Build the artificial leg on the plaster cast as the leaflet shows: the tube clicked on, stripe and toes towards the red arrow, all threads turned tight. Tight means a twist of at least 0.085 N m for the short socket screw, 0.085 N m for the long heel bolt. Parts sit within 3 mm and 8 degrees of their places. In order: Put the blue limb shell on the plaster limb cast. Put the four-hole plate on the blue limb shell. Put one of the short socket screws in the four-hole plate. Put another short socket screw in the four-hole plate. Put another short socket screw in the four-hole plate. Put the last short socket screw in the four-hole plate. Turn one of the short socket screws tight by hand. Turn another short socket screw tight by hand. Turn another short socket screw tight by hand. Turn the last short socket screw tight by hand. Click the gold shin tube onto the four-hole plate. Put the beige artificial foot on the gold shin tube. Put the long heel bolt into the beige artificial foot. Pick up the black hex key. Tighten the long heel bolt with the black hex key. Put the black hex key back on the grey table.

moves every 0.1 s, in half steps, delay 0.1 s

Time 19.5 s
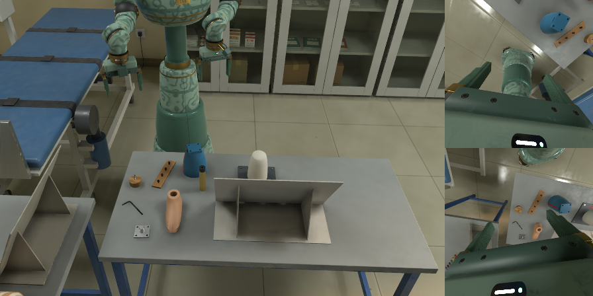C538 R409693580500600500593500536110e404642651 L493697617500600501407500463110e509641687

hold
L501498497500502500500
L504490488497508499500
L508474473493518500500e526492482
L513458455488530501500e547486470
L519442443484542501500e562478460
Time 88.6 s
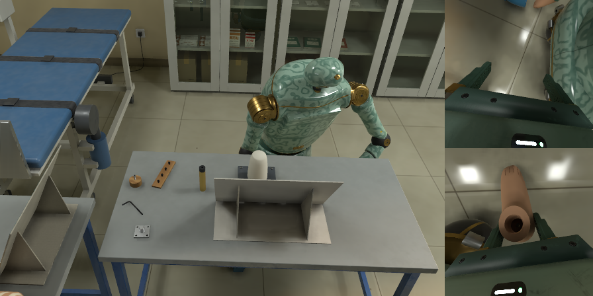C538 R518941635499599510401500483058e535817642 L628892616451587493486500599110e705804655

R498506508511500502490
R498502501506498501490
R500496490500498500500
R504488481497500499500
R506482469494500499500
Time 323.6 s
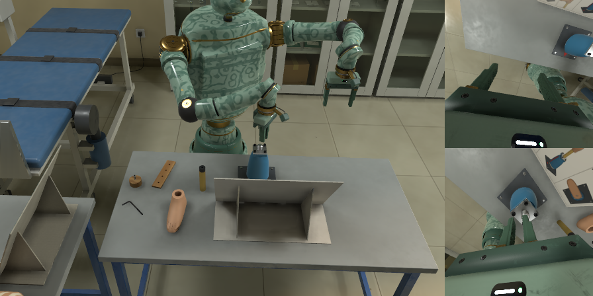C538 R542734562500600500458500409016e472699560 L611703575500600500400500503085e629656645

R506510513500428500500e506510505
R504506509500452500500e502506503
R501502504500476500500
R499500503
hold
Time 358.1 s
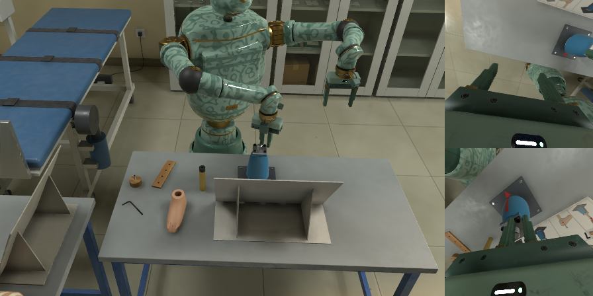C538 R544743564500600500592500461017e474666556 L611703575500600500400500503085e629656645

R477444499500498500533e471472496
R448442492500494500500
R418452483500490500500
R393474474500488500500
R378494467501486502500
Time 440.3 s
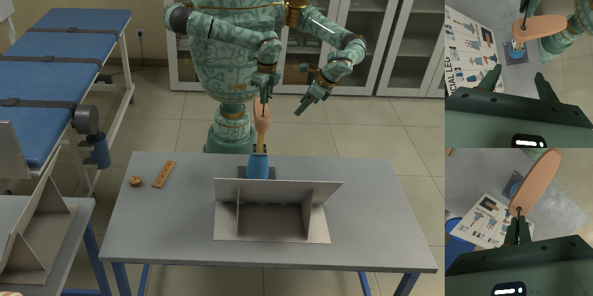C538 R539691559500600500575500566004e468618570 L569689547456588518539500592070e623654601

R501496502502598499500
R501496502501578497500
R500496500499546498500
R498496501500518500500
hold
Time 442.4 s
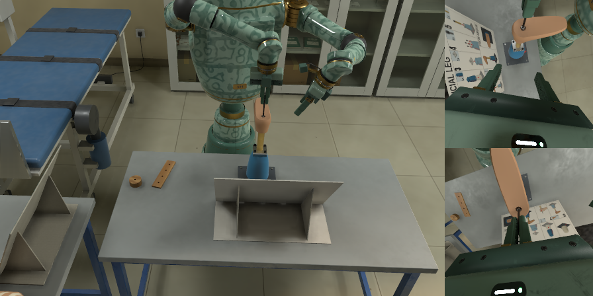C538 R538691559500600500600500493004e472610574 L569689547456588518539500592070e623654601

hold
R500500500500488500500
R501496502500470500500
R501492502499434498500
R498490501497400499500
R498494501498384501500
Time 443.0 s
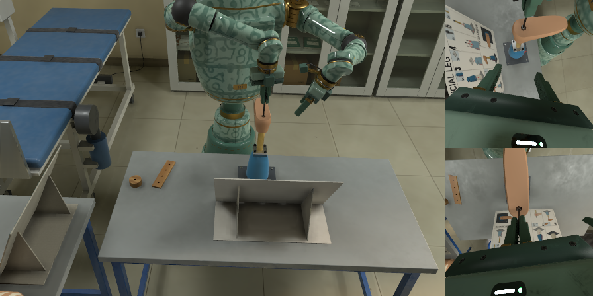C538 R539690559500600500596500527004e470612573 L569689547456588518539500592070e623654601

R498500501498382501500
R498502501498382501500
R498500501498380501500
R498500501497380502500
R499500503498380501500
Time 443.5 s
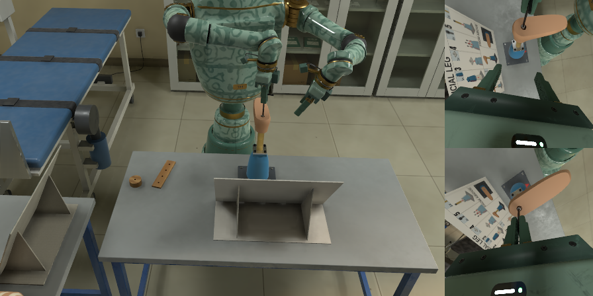C538 R539690559501600500522500598004e466624568 L569689547456588518539500592070e623654601

R499500503498382501500
R498500501498382501500
R498498501498380501500
R498498501498380501500
R499500503498380501500
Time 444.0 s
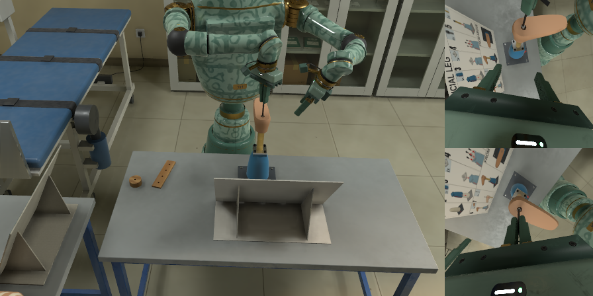C538 R539689559500600500424500565004e466636566 L569689547456588518539500592070e623654601

R499500503498380501500
R499500503498380501500
R498500501500382500500
R497500502500380500500
R498500501500382500500
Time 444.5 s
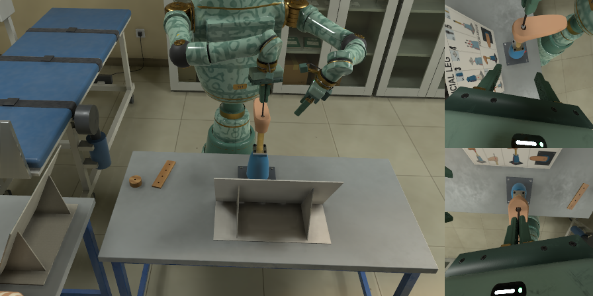C538 R538689559500600501407500464004e467646565 L569689547456588518539500592070e623654601

R499500503498398501500e512540507
R499500503498418501500
R499500503500452500500
R500500500500482500500
R500500500
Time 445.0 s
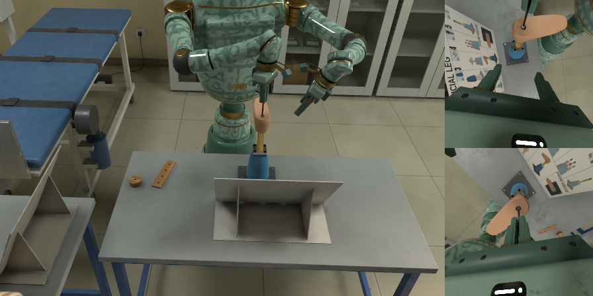C538 R538689559500600500453500412004e469655567 L569689547456588518539500592070e623654601

hold
hold
R499500503
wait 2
R501502502
R501504502
R499508503
R499512503
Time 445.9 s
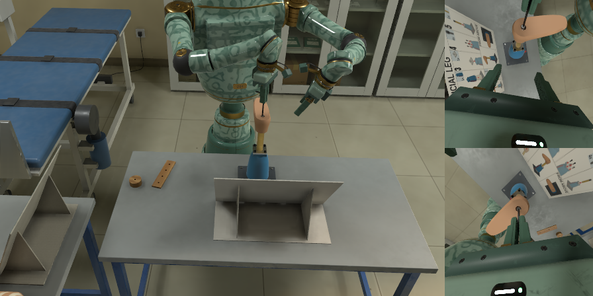C538 R539689559500600500453500412004e469655567 L569689547456588518539500592070e623654601

R498516501
hold
R500516500503506501500 L499504503500500500460
R501516502503530501500 L494520526503502505460
R501516502500560500500 L487540552506502513460
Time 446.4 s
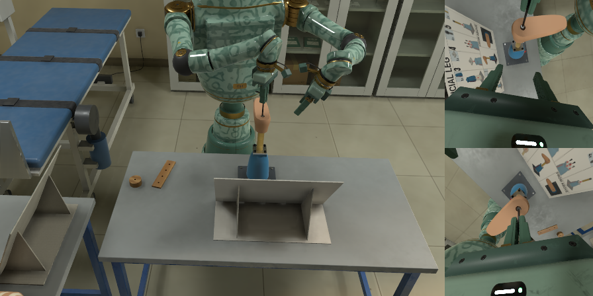C538 R539689560500600500450500414004e469655567 L568689548456588518539500592049e623654601

R501516502500588500500 L480558581511504524466
R503516501502606499500e492480496 L473566598514504531500
R503516501502614499500e493478497 L466566610518506536500
R503516501503618501500e496472498 L460556609516506535500
R502514499502618499500e492470498 L458538587514504527500
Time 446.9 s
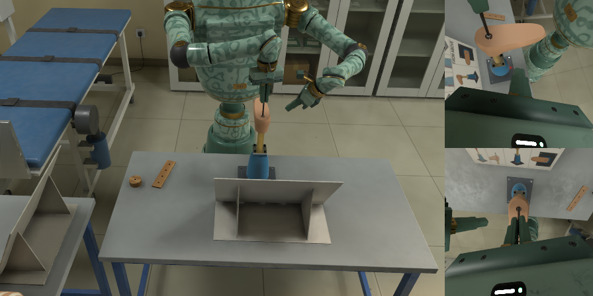C538 R539690560500600499402500481004e467647566 L561704572438573529543500591000e632669615

R502514499502616499500 L456524559508502516500
R502514499502616499500 L456512528504502509500
R502514496502616499500 L458506509
R502514496502616499500 L468504500
R502514496502616499500 L478502500
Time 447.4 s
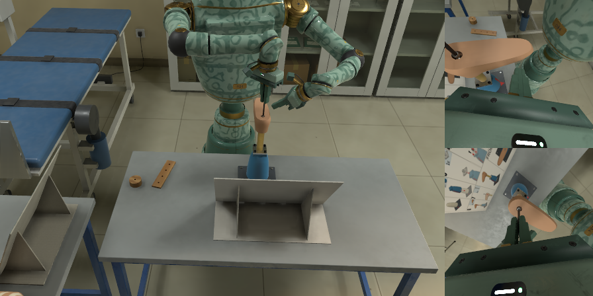C538 R539690560500600500434500575004e467637566 L550709582431564534544500590000e632678621

R501512497502618499500 L484500498
R501512497502618499500 L489500498
R501512497502616499500 L493500497
R501512497502616499500
R501512497501616497500
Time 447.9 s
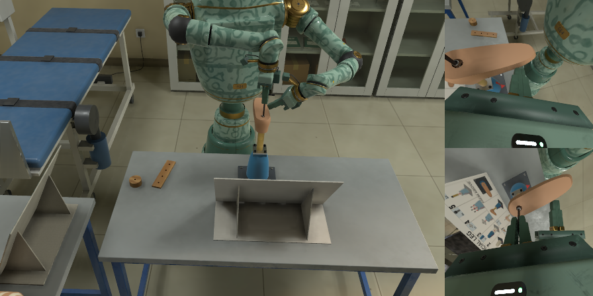C538 R539690559500600500532500595004e467626568 L547710582431564534544500590000e630679620

R502512499501616497500
R500510500502616499500
R500510500502614499500
R500510500502602499500
R500510500502582499500 L500498500
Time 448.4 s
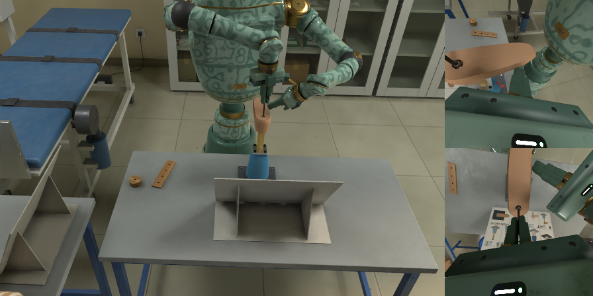C538 R539690559499600499597501523004e470615571 L547710582431564534544500590000e630679619

R500510500501548497500
R500510500501518497500
hold
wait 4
L501502497
hold
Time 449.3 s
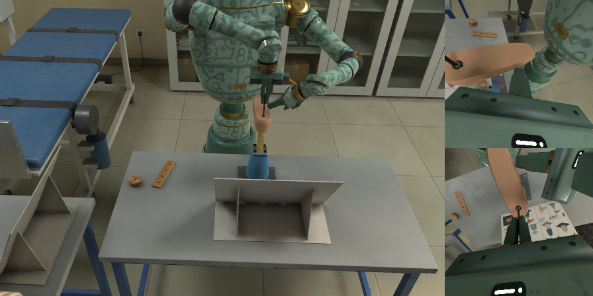C538 R539690559500600499600500494004e471612573 L547709582431564534544500590000e630679619

L502500499
hold
hold
R501504502500488500500
R501498502500470500500
R503494501500436500500
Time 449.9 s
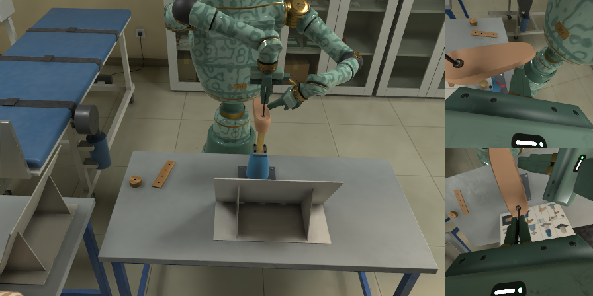C538 R539690559500600499600500500004e471612573 L547710582431564534544500590000e630679619

R500492500498402501500
R499496503498384501500
R501500502498382501500
R501502502498382501500
R499502503498380501500
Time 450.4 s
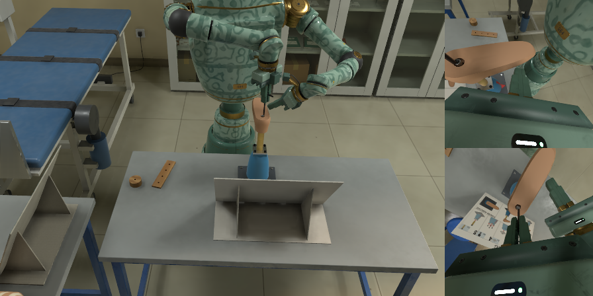C538 R539689559500600500561500579004e468621569 L547709582431564534544500590000e630679619

R499500503498380501500
R499500503498380501500
R499500503497380502500
R498502504498380501500
R498502504498382501500
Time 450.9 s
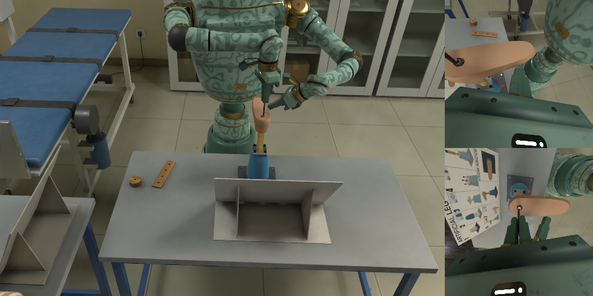C538 R540689559500600500458500591004e466633566 L547710582431564534544500590000e630679619

R498502504498382501500
R498500504498380501500
R498500504498380501500
R497500502498380501500
R497502502500380500500
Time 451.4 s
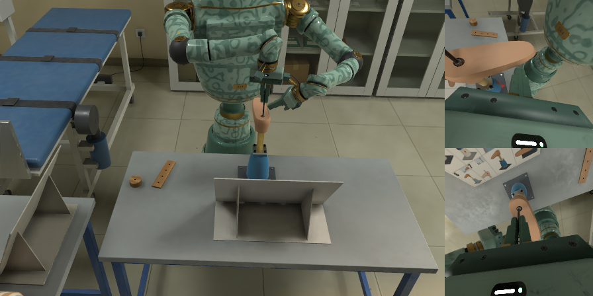C538 R539689560500600500400500506004e467643565 L547710582431564534544500590000e630679619

R498502501500380500500e508548504
R497500499500384500500
R497500499498398501500
R498500501498418501500
R499500503500452500500
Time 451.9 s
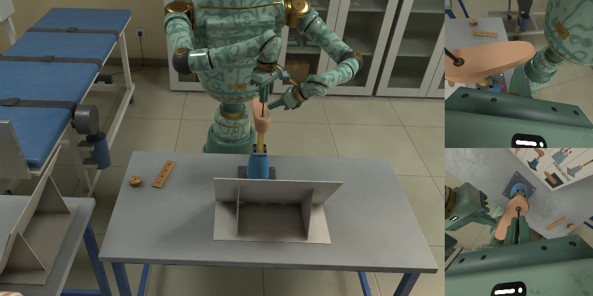C538 R539689559500600500441500420004e469654566 L547710582431564534544500590000e630679619

R498500501500482500500
hold
hold
R501500502
hold
hold
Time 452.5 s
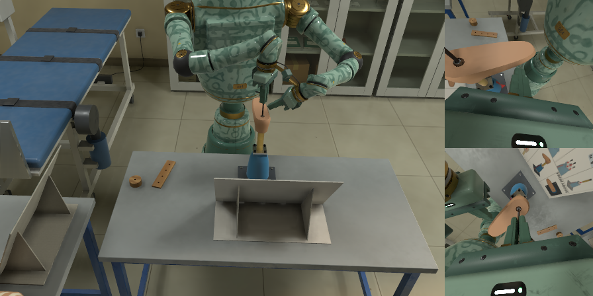C538 R539689560500600500453500412004e469656567 L547710582431564534544500590000e630679619

R498502501
R498504501
R498508501
R500512500
R500516500
hold
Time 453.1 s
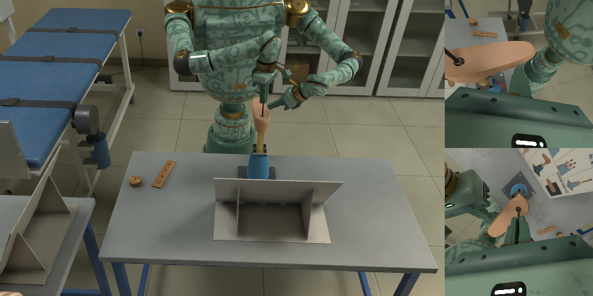C538 R539690560500600500453500412004e469656567 L547710582431564534544500590000e630679619

R498510501501504502500
R499510503503530501500
R499510503502560499500
R501508502500588500500
R501508502503606501500
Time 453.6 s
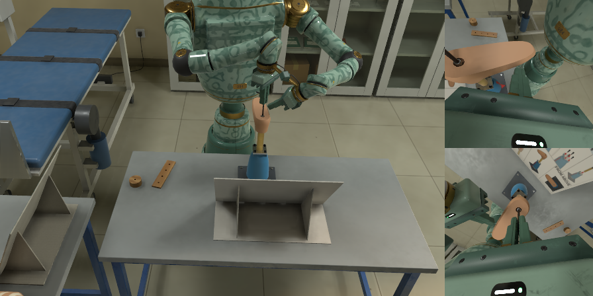C538 R539690560500600500435500424004e468654566 L547710582431564534544500590000e630679619

R501508502502614499500
R503508501502618499500e493470497
R503508501502618499500
R503508501502616499500
R502508499502616499500
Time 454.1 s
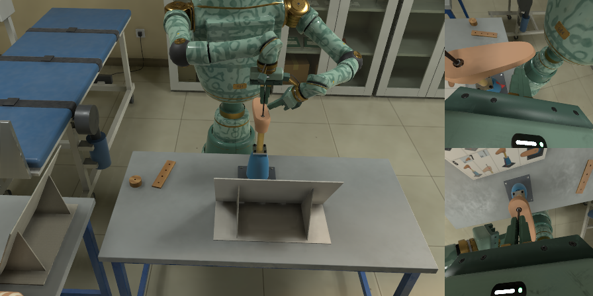C538 R539691560500600500401500513004e467644565 L547710582431564534544500590000e630679619

R503506498502616499500
R503506498502618499500
R503506498502618499500
R501506497502618499500
R501506497501616497500
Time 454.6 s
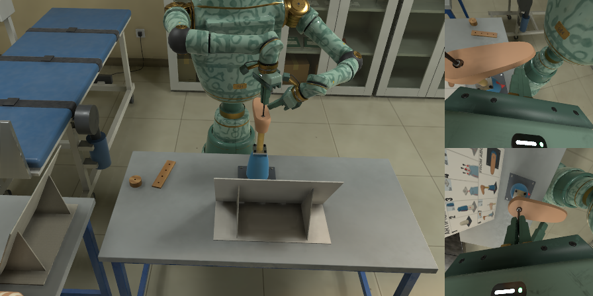C538 R539691559500600500461500592004e467633566 L547710582431564534544500590000e630679619

R501506497501616497500
R502504499502616499500
R501504497502616499500
R501504497502616499500
R499504498502618499500
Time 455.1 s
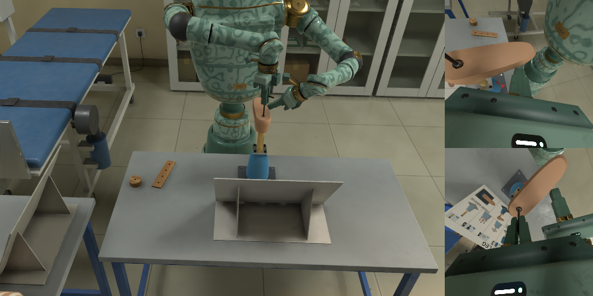C538 R539691559500600500559500581004e468622569 L547710582431564534544500590000e630679619

R499504498501614497500
R500504500499600498500
R500504500500582500500
R500504500500548500500
hold
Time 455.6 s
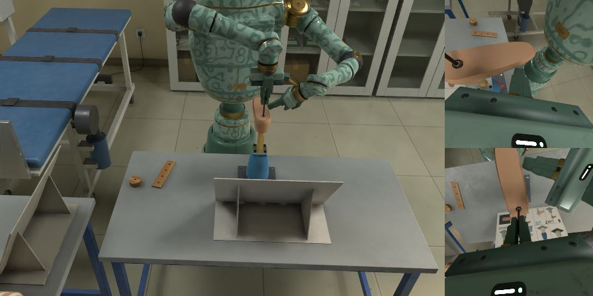C538 R539691559499600500600501502004e471613572 L547709582431564534544500590000e630679619

R500504500499504498500
hold
hold
R502496499500488500500
R502490499500470500500
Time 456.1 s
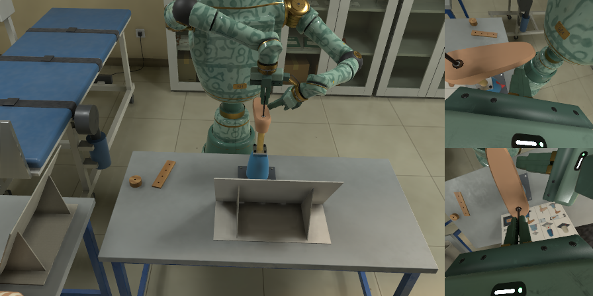C538 R539691559499600500600501494004e471612573 L547709582431564534544500590000e630679619

R502488499499436498500
R500492500500402500500
R499498503498384501500
R501500502498382501500
R499500503498380501500
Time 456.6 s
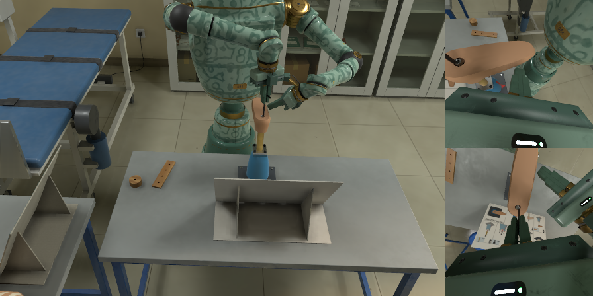C538 R539690559500600500583500556004e468619570 L547710582431564534544500590000e630679619

R499500503498380501500
R499500503498380501500
R499500503498382501500
R499502503498382501500
R499502506498380501500
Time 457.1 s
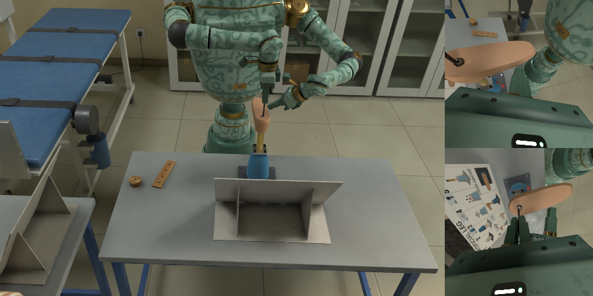C538 R539689559500600500490500600004e466630566 L547710582431564534544500590000e630679619

R499500506498380501500
R498500504498380501500
R497502502498380501500
R497502502498380501500
R497500502500380500500
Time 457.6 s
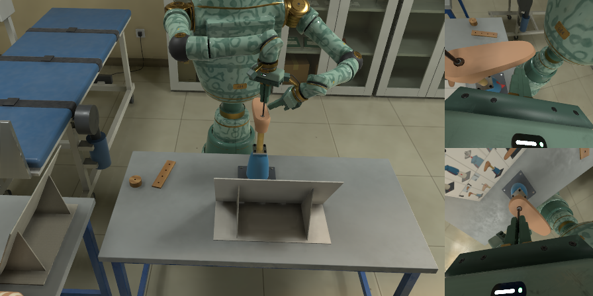C538 R539690560500600500407500538004e467641565 L547710582431564534544500590000e630679619

R497500502500380500500
R498500501500380500500e508548504
R498502501498384501500
R498502501498398501500
R498500501500418500500e504516502
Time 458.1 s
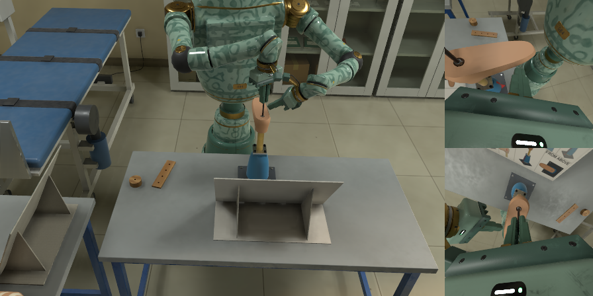C538 R539690560500600500423500436004e468653566 L547710582431564534544500590000e630679619

R498498501500452500500
hold
hold
hold
R499502503
hold
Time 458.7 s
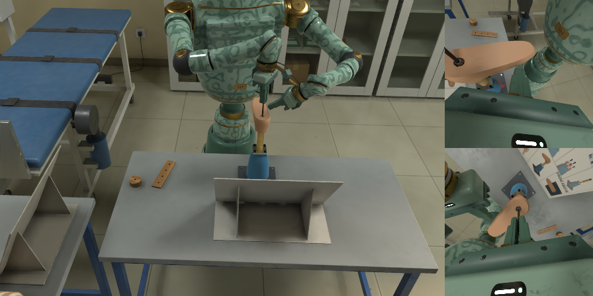C538 R538689560500600500453500412004e469655566 L547710582431564534544500590000e630679619

hold
R500500500
R500504500
R498508501
R499510503
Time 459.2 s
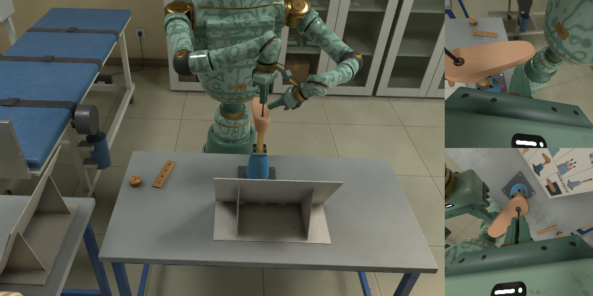C538 R539691560500600500452500412004e469655566 L547710582431564534544500590000e630679619

R499510503
hold
R498510501503504501500
R500510500503528501500
R501510502501560502500
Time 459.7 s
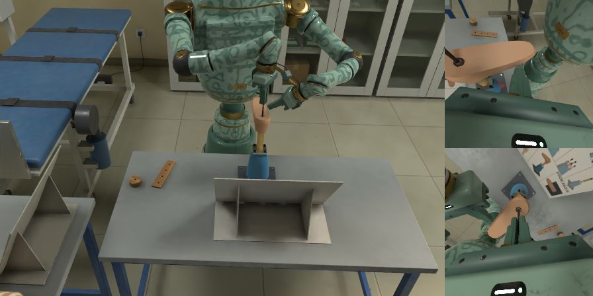C538 R539691560500600500450500414004e469656567 L547710582431564534544500590000e630679619

R501510502500588500500
R501508502502606499500
R501508502502614499500
R503508501502618499500
R503508501502618499500
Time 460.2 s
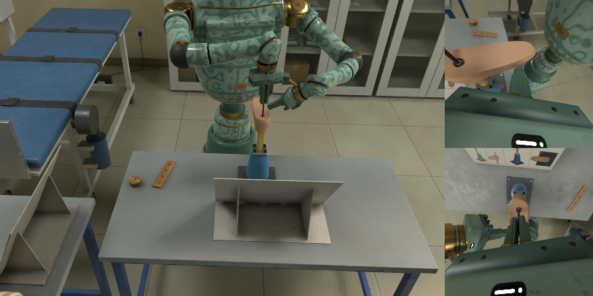C538 R539691560500600500402500481004e467647565 L547710582431564534544500590000e630679619

R502508499502616499500e500470500
R502508499502616499500e498472501
R503506498502618499500
R503506498502618499500
R503506498502616499500
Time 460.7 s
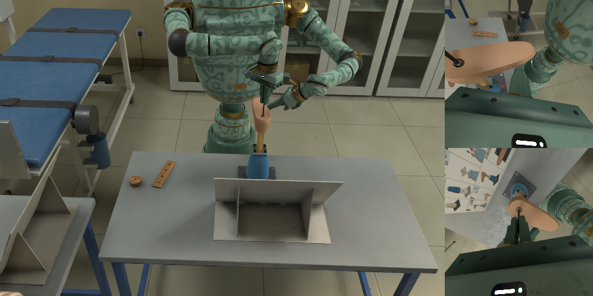C538 R539691560500600500434500575004e466637566 L547710582431564534544500590000e630679619

R501506497502616499500
R501506497502616499500
R501506497499618498500
R501506497499618498500
R501504497502616499500
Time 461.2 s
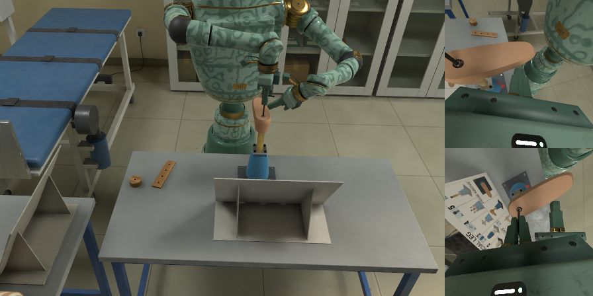C538 R539691559500600500532500595004e467626567 L547710582431564534544500590000e630679619

R501504497502616499500
R499504498501618497500
R500504500501614497500
R500504500501600497500
R499504498502582499500
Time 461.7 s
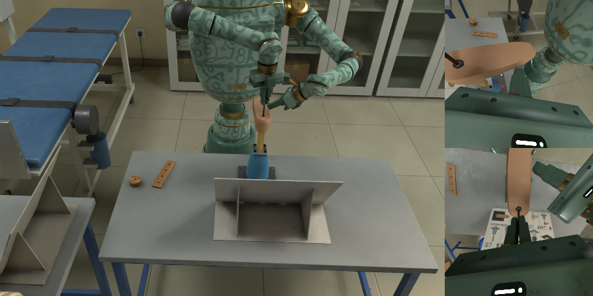C538 R539692559500600500597500523004e470616571 L547709582431564534544500590000e630679619

R500504500500548500500
R500504500499518498500
R500504500499504498500
hold
R502502499500498500500
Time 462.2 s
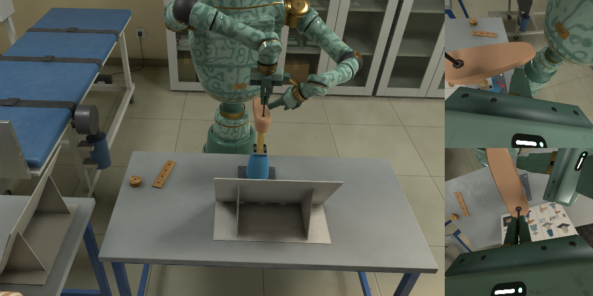C538 R538692559500600500600500494004e471612573 L547709582431564534544500590000e630679619

R502496499500488500500
R502492499500472500500
R500488500500436500500
R500490500498402501500
R499496503498384501500
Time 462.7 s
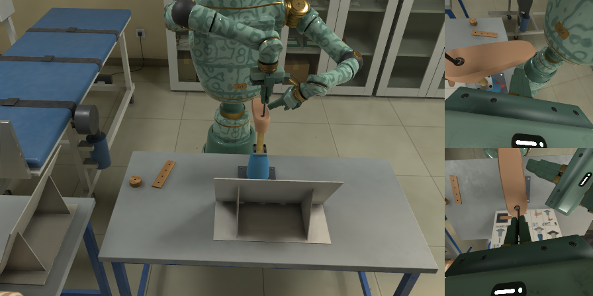C538 R539690559500600500596500527004e470614572 L547710582431564534544500590000e630679619

R501500502498382501500
R499502503498380501500
R499502503498380501500
R499500503498380501500
R501500504498382501500
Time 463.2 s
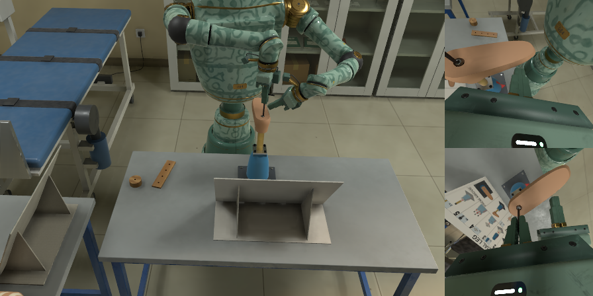C538 R539690559500600500522500598004e467626568 L547710582431564534544500590000e630679619

R501500504498382501500
R499502503498380501500
R497502502498380501500
R498500504498380501500
R498500504498380501500
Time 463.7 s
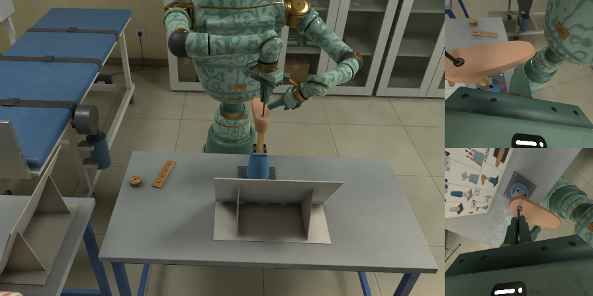C538 R539690560500600500424500565004e466637566 L547710582431564534544500590000e630679619

R498500504500380500500
R497502502500380500500
R497502502498382501500
R497500502498380501500
R498500501498382501500
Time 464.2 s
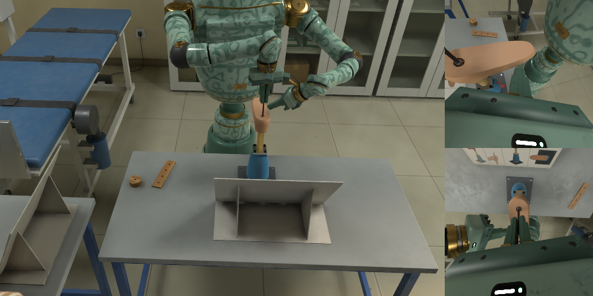C538 R539690560500600500407500464004e467648566 L547710582431564534544500590000e630679619

R497500499500398500500e511540505
R497500499500418500500
R498500501500452500500
hold
R501500502500498500500
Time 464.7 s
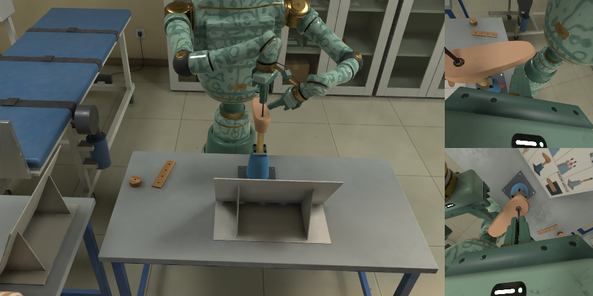C538 R538690560500600500453500412004e469656567 L547710582431564534544500590000e630679619

R500500500
hold
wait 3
R498500501
hold
hold
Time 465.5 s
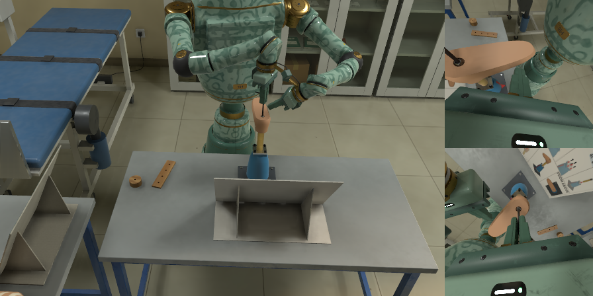C538 R538690560500600500453500412004e469656567 L547710582431564534544500590000e630679619

R499504503
R499508503
R500510500
R500508500
R499510503
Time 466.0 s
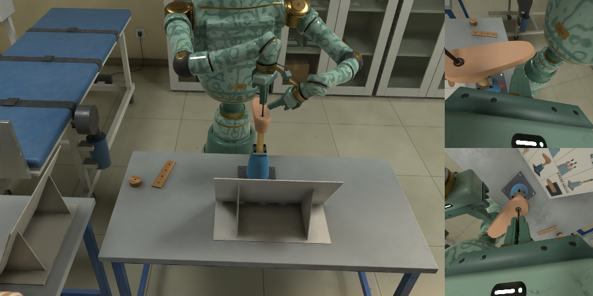C538 R538691559500600500452500412004e469657567 L547710582431564534544500590000e630679619

R499510503501504502500
R498510501501530502500
R501508502501560502500
R501508502502588499500e492480496
R501508502502606499500e492476496
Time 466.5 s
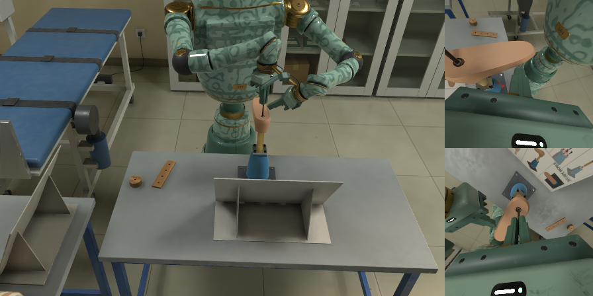C538 R539691560500600500430500429004e469654566 L547710582431564534544500590000e630679619

R501508502502614499500e492470496
R503508501502616499500e493464497
R503508501502618499500e496464498
R502508499502618499500
R502506499502618499500
